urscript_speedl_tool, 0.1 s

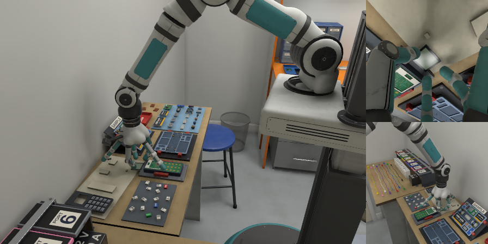R -164 605 837, 4 100 -1, 28 0 96, 44, tips 0 -30 146, 112 -37 130, 18 24 147, -18 24 147, -111 -36 131. Base. Camera 637, 0 47 88, 100 0 0

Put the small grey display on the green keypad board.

speedl(in_tool([-0.002, 0.002, 0.023, 0.00, 0.00, 0.00]), a=5)
rq_move(184)
set_thumb([0.000, 0.000, 0.000])
set_index([0.000, 0.000, 0.000])
set_middle([0.000, 0.000, 0.000])
set_ring([0.000, 0.000, 0.000])
set_little([0.000, 0.000, 0.000])
set_base([0.000, 0.000, 0.00])
